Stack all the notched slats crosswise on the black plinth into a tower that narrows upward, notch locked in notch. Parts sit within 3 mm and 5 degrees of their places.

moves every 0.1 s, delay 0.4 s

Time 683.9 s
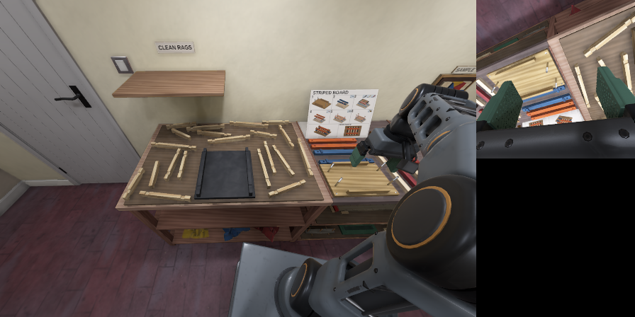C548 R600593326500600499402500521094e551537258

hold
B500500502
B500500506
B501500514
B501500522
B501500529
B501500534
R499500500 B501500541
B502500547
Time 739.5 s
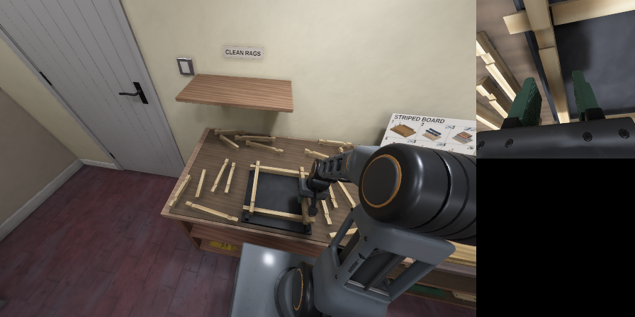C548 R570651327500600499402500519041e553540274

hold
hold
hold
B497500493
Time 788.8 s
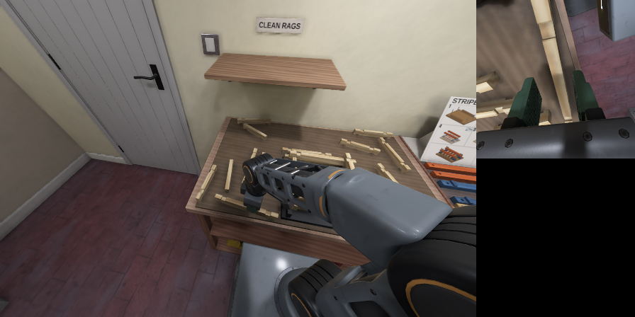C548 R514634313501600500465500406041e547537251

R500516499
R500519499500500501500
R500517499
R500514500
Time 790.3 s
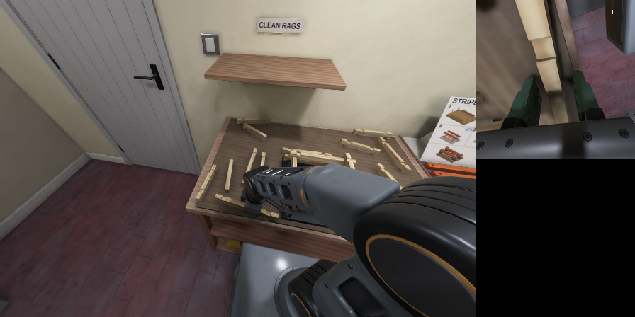C548 R515644313500600500466500406041e543537258

hold
hold
R500500500500500500466
hold
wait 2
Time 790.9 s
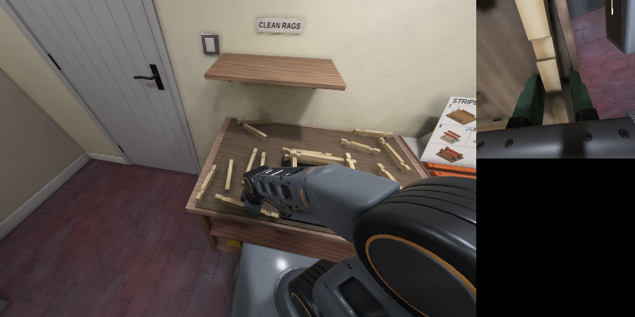C548 R515644313500600500466500406029e543537258

R500493500500503500500
R500480500500506500500
R501469501501511500500
R503466501500515500500
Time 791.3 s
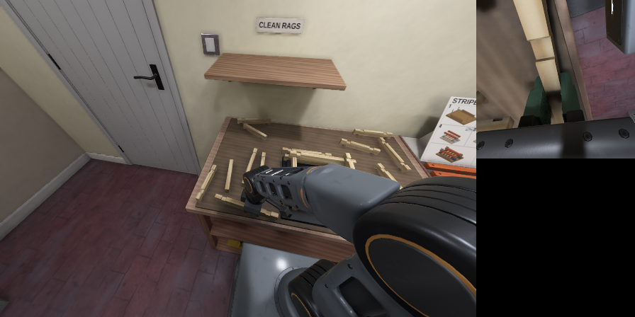C548 R515644313500600500466500406015e543537258

R505466502500518500500
R506466502500519500500
R509468504500519500500
R514470506500519500500
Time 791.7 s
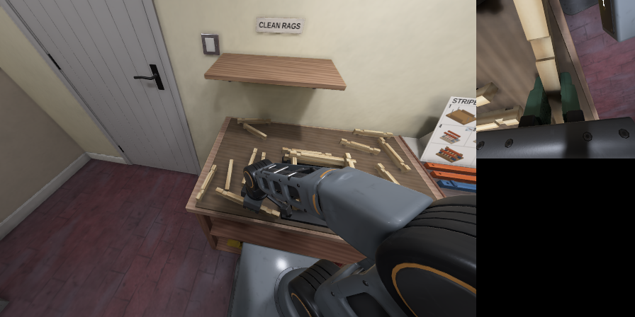C548 R515636313500600501455501410015e545537253

R520475509500519500500
R525481511500519500500
R528486513500519500500
R530488513500520500500
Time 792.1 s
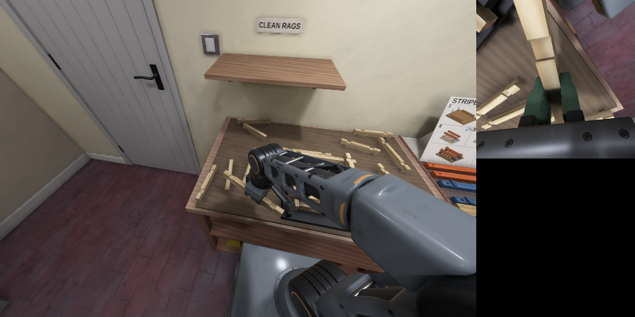C548 R518622314500600501433501426015e549537245

R530488513500519500500
R530489514500519499500
R530489514500519499500
R530489514500519500500
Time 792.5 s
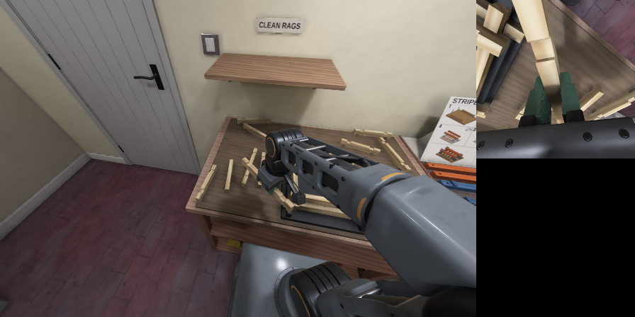C548 R529614319500600500415500448015e549537242

R530489514500519500500
R530490515500519500500
R528496514500519499500
R526505513500519499500
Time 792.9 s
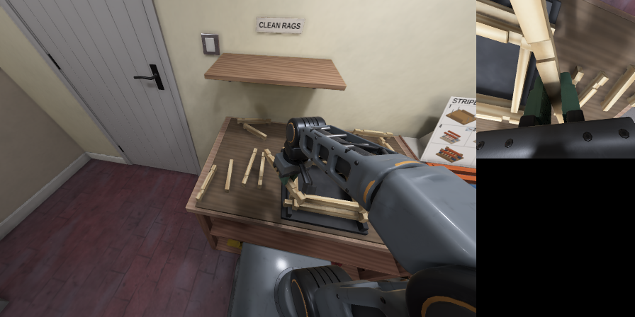C548 R541609325500600500404500473015e547537243

R520515510500518500500
R512523505500516500500
R505521502500511500500
R501511501
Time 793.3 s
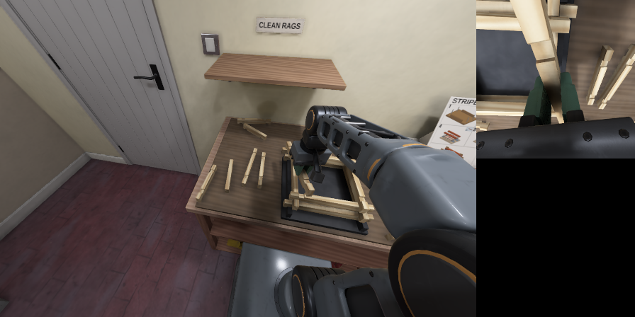C548 R553607330500600500400500501015e546537248

R500503500500502500500
hold
hold
hold
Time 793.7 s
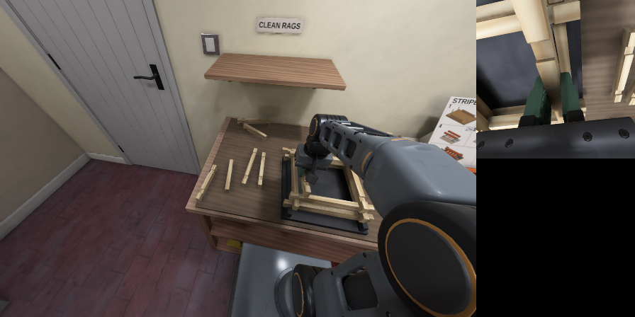C548 R558614333500600500402500521015e547537254

R500504500506499498500
R500509500511499497500
R500511500509499498500
R500510500
R500510501
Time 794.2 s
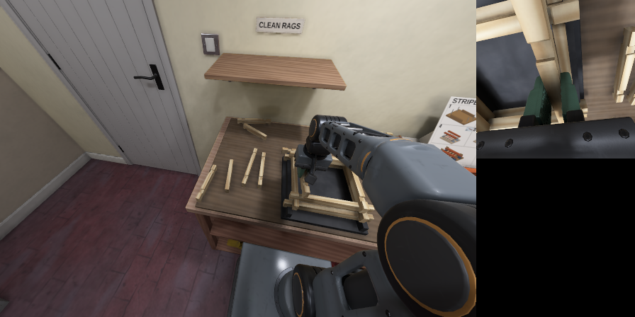C548 R558615333500600500402500522015e547537254

R500508500
R500505499500500500500
hold
hold
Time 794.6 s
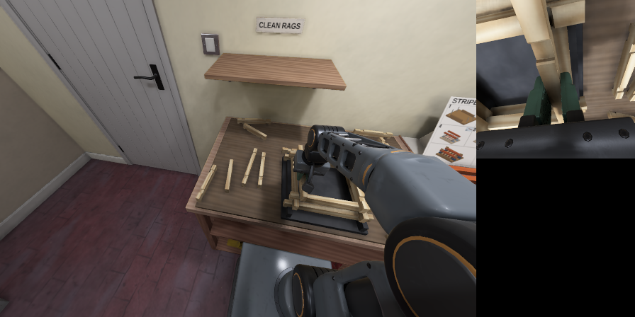C548 R558619333503599511402501520015e546537250

hold
R500501500500500500526
hold
hold
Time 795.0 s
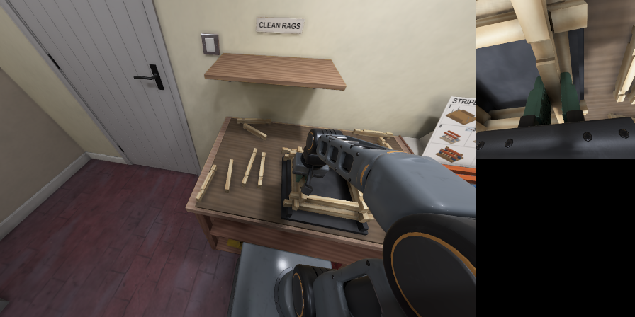C548 R557621333503599511402500520015e546537251

hold
hold
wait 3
R500493501503502501500
R500482502508506502500
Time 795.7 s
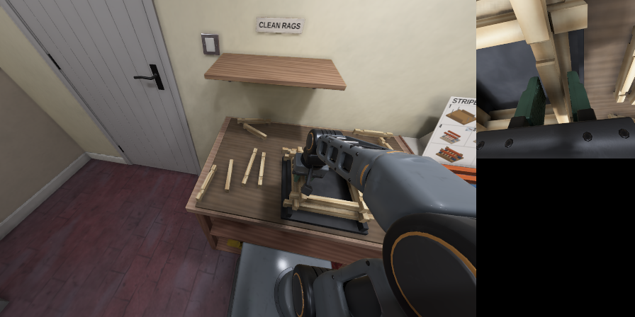C548 R557621333503599511402500520035e546537251

R500473503513509504500
R500471504515510505500
R501470505515510506500
R502470505515510507500
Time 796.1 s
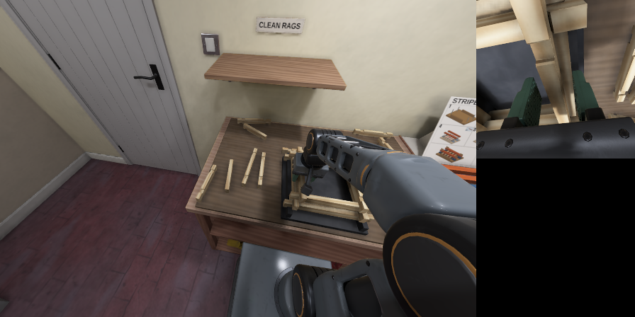C548 R557620333502599512402500521041e546537250

R503470506515511508500
R504469508514511508500
R506469512513511509500
R509471516513511509500
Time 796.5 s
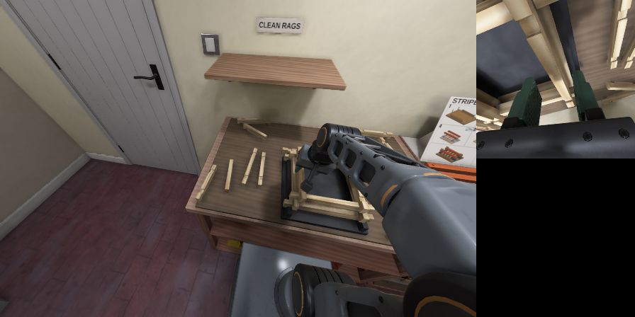C548 R558609334499595532407488533041e544538239

R513478520512511510500
R518485526511511511500
R522498530510511512500
R523510532508512513500
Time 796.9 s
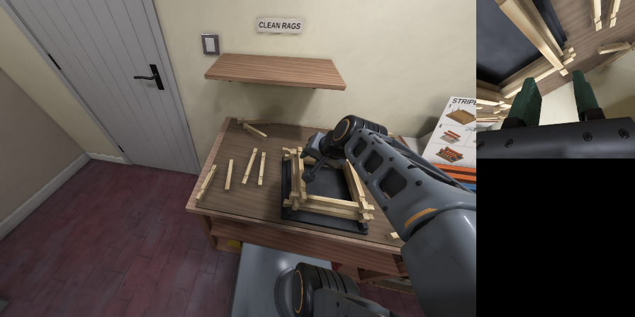C548 R559596338495586551415469543041e542539232

R523520532505513514500
R523526532502513514500
R522528530498513513500
R522529529495513512500
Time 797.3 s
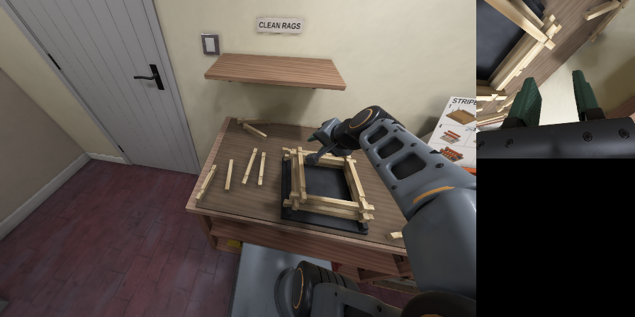C548 R566590348491576565429450549041e541538238

R521529528492513511500
R520528525490513510500
R518525523488512508500
R517524521486512507500
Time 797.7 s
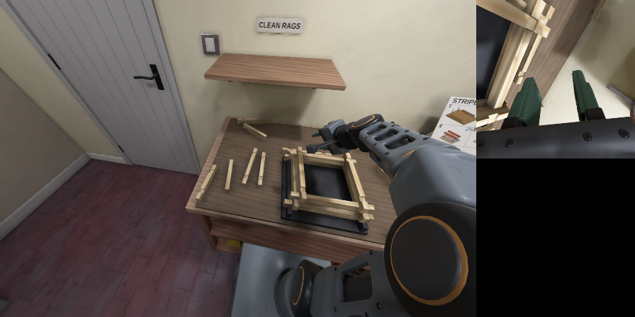C548 R575599361490572569451436559041e548537254

R516523520485511505500
R515522519485511504500
R512522518485511503500
R509522517484511503500
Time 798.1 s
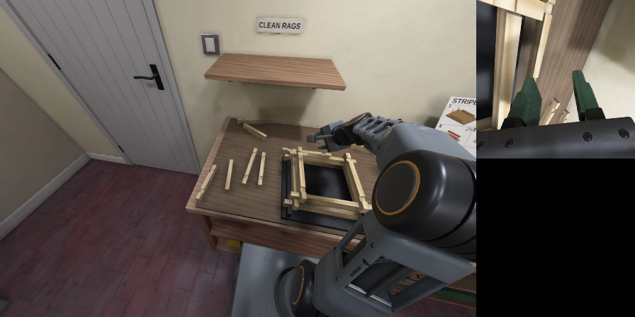C548 R584610372491579560473440575041e556540271

R503522515484511502500
R495521513484511501500
R487519510484511500500
R482517507484511499500
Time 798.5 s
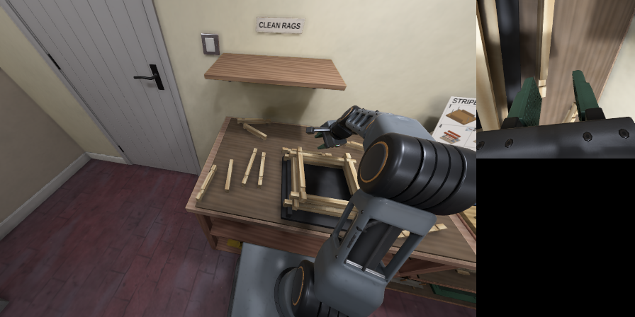C548 R590620380493590543489457590041e562547286

R479515504485511499500
R477512501485511499500
R482509500488508499500
R490505500
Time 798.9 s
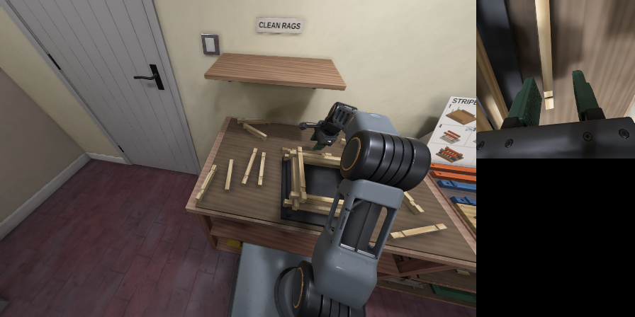C548 R589628386497598521505479598041e564555299

hold
hold
hold
R500508500
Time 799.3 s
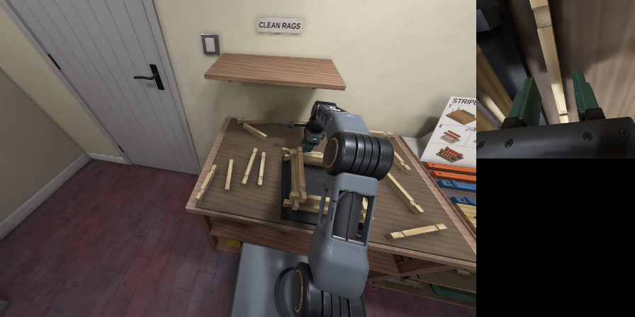C548 R581633387500600501519499598041e561562307

R500516499
R500520500
R501518500
R501516500
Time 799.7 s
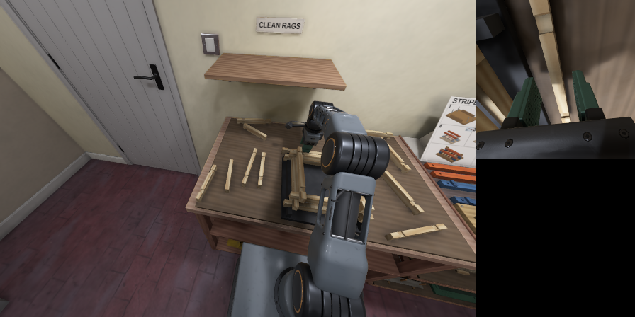C548 R580634387500600500520500598041e560563308

R500513500
hold
R500502499
hold
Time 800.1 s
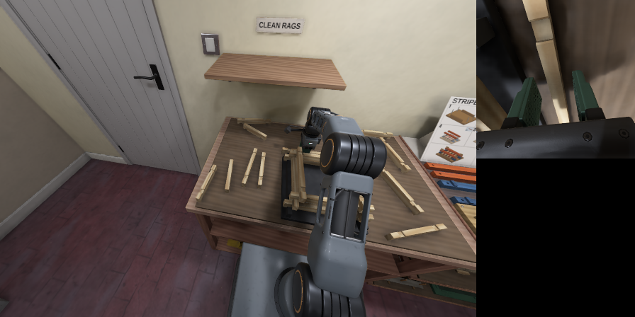C548 R580641387500600500520500598041e561564309

R500500500
R500500501500500500460
hold
hold
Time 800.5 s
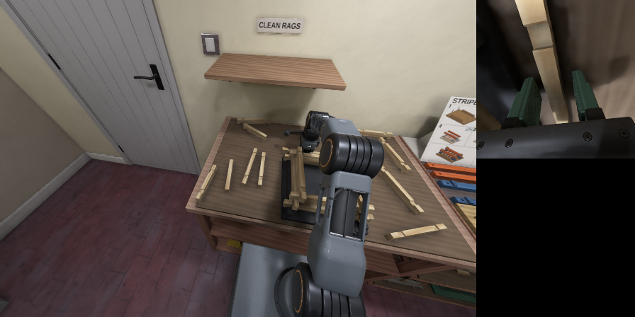C548 R580644386500600500520500598041e561565310

hold
hold
hold
hold
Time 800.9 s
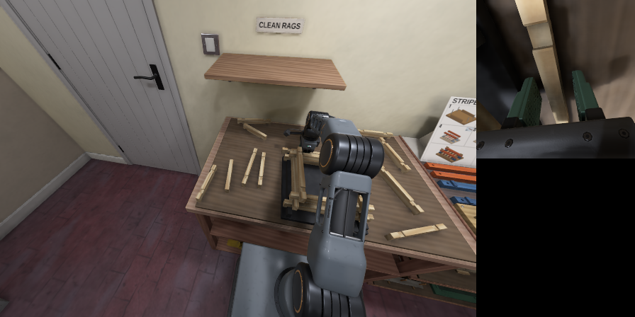C548 R580644387500600500520500598040e561565310

hold
R500498500501500500500
R501488500506500499500
R502476500512501498500
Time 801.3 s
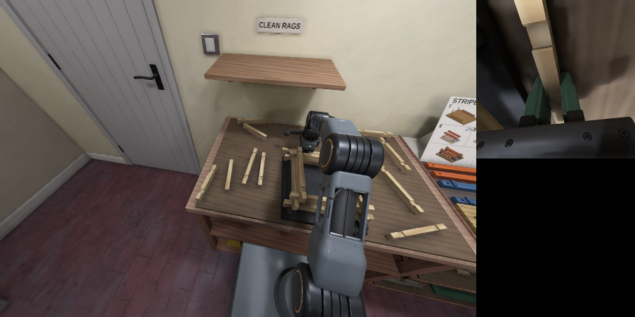C548 R580644387500600500520500598015e561565310

R504468499516501497500
R507466497517500496500
R513463492517500496500
R518460486516500497500
R522460480510500498500
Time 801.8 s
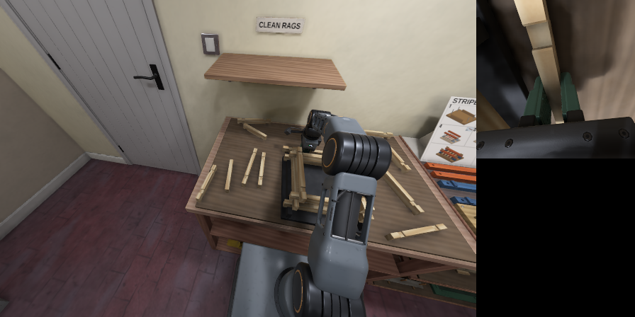C548 R580639387502600508520491598015e560561306

R522460475
R513463470494501501500
R501466467487501503500
R491473468483500503500
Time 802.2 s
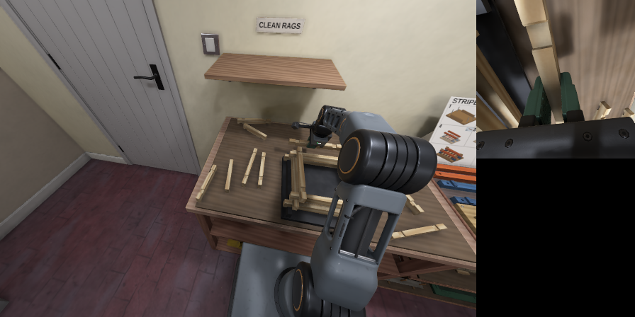C548 R585625383507594532519467593015e559549292

R485480471482500504500
R482491473482500504500
R482500476483500503500
R488513484489500502500
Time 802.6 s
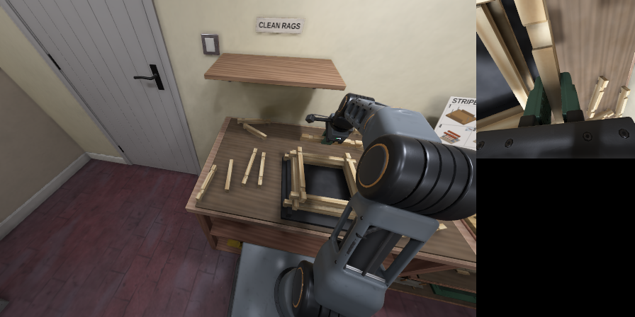C548 R590609371506596528520472594015e558543281

R494521492495500501500
R497516498
R498506499
hold
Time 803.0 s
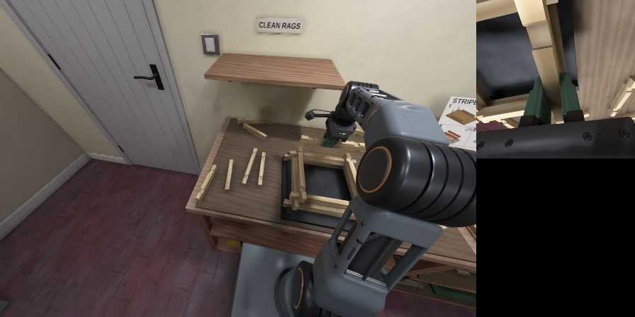C548 R584604360501600504521496598015e556543279

hold
R501506501
R501512501
R501515501
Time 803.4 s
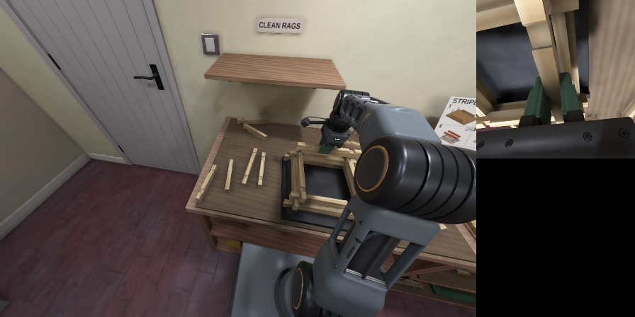C548 R582610358500600500521500598015e556543280

R500513500
R500510500
R500508500
R500505500
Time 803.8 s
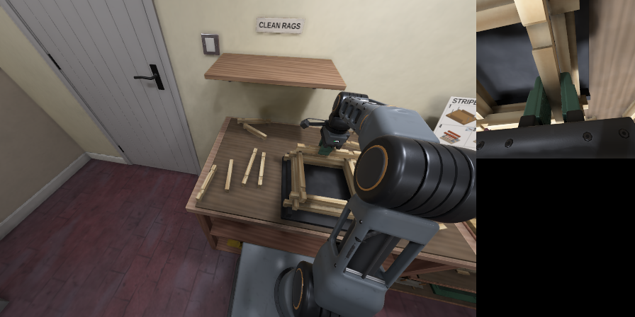C548 R582612358500600500521500598015e556543280

hold
hold
R500500500500500500526
hold
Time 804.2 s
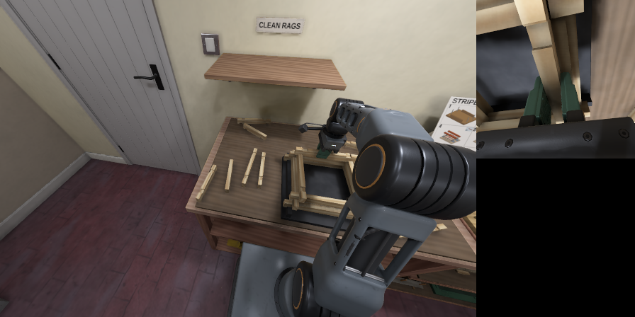C548 R583617358500600500521500598015e557544282

hold
hold
hold
hold
hold
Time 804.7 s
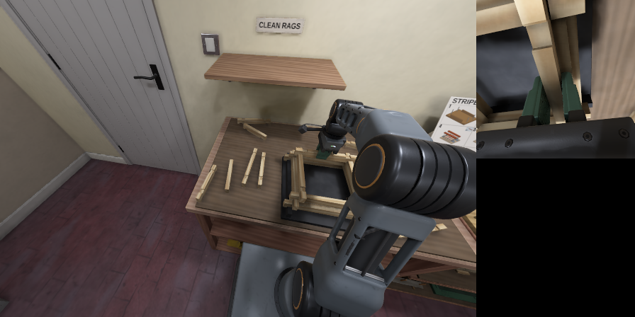C548 R582617358500600500521500598022e557544282

hold
R501493500500502500500
R502481499500504500500
R509471498500508500500
R520467496500513500500
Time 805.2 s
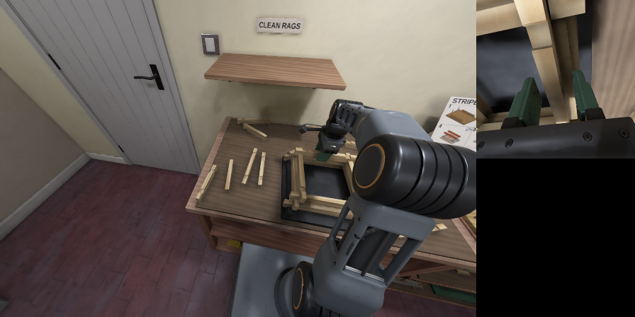C548 R582617358500600500521500598041e557544282

R533476494499516501500
R543490491500517501500
R549502490500518500500
R551505489500519499500
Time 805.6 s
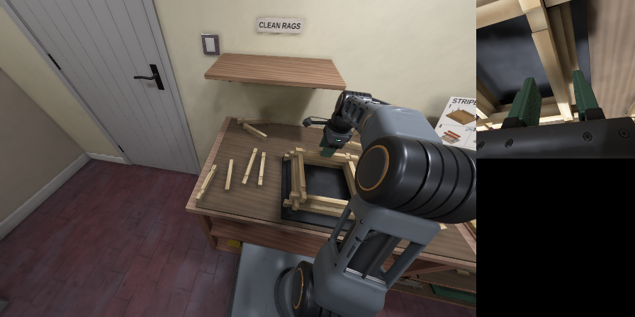C548 R585609358500600500529500596041e557543280

R551505490499518499500
R550505490500518500500
R551506490500518500500
R551505490500518499500
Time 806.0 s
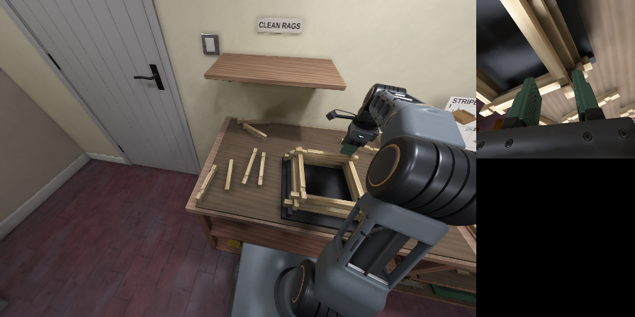C548 R603605354499600500552501585041e562544281

R551505490500518499500
R551505490500519500500
R550506490500519500500
R550507490500518499500
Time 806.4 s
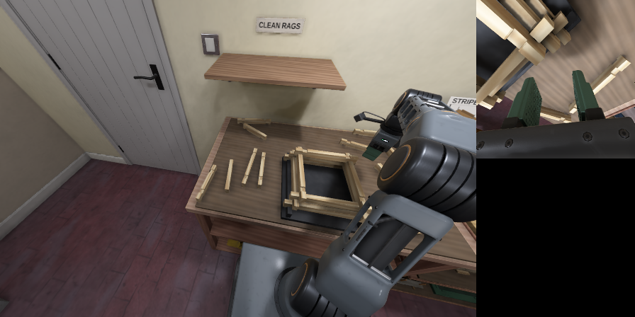C548 R624607350499600499573501569041e571548284

R547513490500518499500
R542523491500518500500
R532535494500518500500
R522542496500517499500
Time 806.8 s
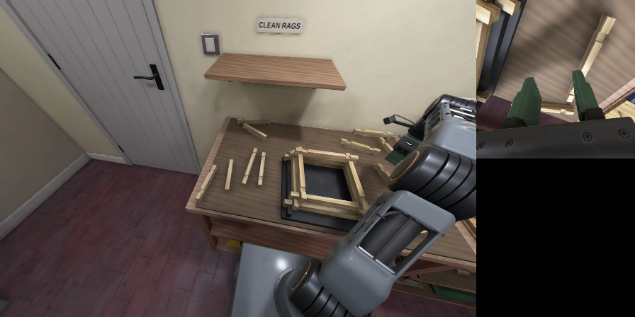C548 R645609346499600499589501546041e583556287

R512542498500515499500
R505538499500511500500
R502527500500507500500
R500512500
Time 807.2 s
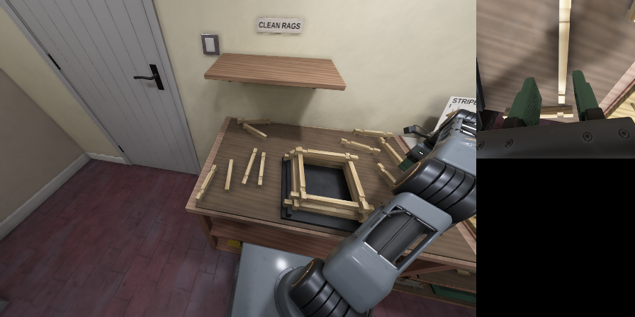C548 R661620342499600500598501522041e595567290

hold
R500499500
hold
hold
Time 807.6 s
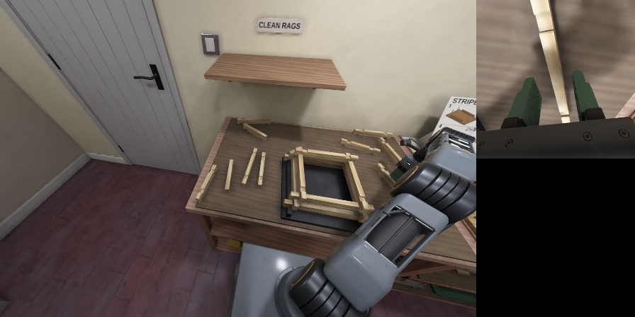C548 R663634342499600499600501508041e598571291

R500508500
R500516500
R500520500
R500518500
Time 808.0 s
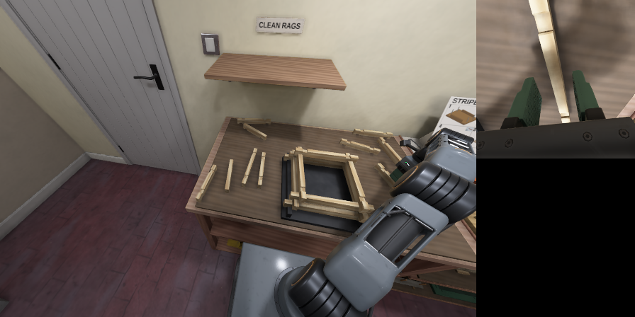C548 R663634342500600499600501508041e598572291

R499515500
R500512500
R500507500
hold
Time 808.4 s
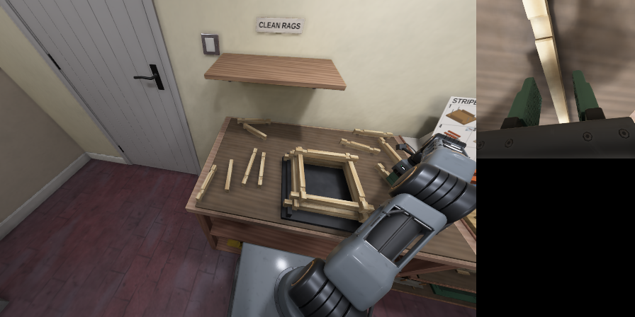C548 R663640342499600499600501508041e599573291

hold
hold
R500500500500501499460
R500500500500501499460
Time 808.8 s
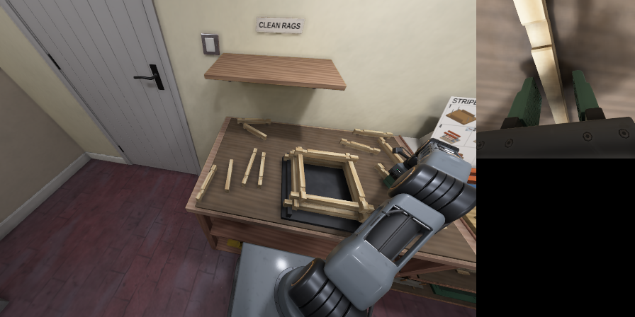C548 R663644342500600499600501508041e599574292

R500500500500500500460
R500500500
R500500500500500500466
hold
hold
